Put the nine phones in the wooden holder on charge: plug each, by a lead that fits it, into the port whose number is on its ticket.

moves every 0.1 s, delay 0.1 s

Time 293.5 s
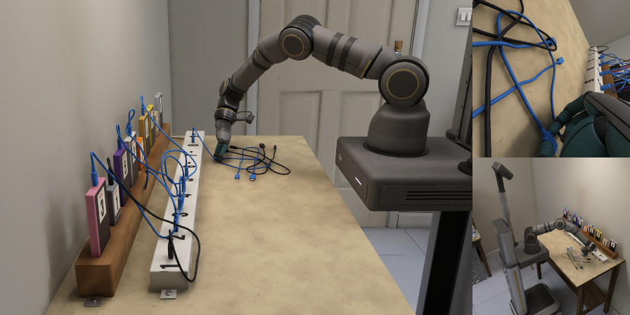C519 R488608552474596498499498400002t514528590i516549591m506536558e539520529

Ri501493497m500500497
hold
hold
R500491501499502500500t502509496i502491496m500501498
R500479503497505501500i502490496
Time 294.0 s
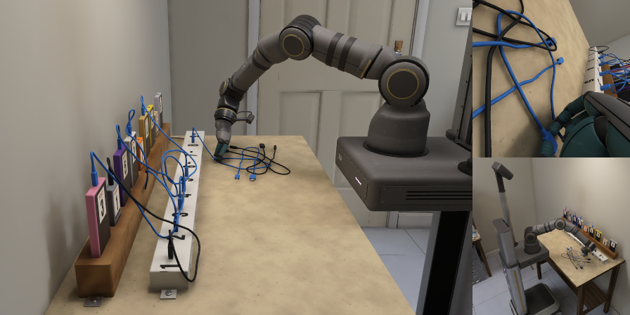C519 R488608552474596498499498400002t514528590i515549591m506536555e539520529

R499468506492514502500i501491496
R498463510486524504500t501506498i500494498m500501499
R497464516481530504500t500505498i500495498
R496466521479533505500
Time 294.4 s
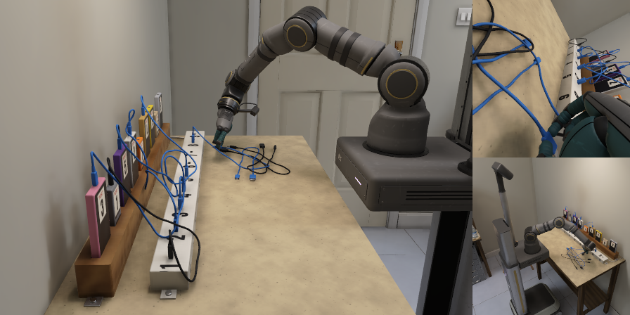C519 R487598554470595493481487403002t515528590i515548592m506538553e542515530

R495470525477533505500
R495472528476533505500t501506498i501494497
R494475530475532506500i501495497
R494476531474531506500t501507497i501494497
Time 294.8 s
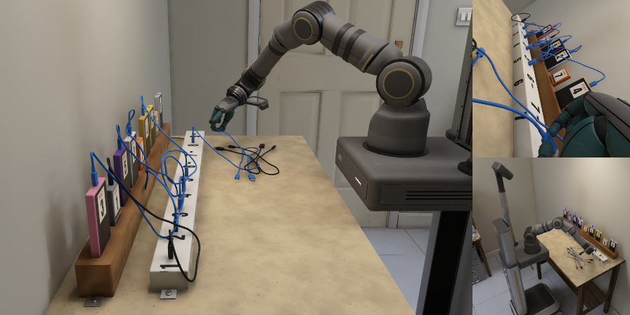C519 R485588561461590482449462423003t514528590i515548592m506538553e548512536

R494476531474531506500t501508496i501493496
R494476531474530506500t501509496i502492496
R494477530473530506500t501508496
R495477529473530507500t501509496
